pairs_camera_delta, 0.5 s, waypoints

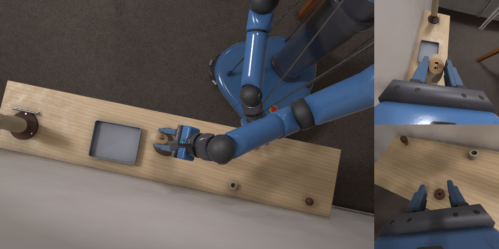R 275 72 1315, 24 78 58, -95 31 -3, 50. L -76 44 1047, -75 -10 65, 21 -97 9, 38. Base. Camera 1389, 0 -9 -100

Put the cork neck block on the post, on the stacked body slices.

R: position x=+2 y=+10 z=+41 | L: position x=-2 y=+1 z=+26 grip=-23 | base forward=+0 left=+0 turn_left=+0.0
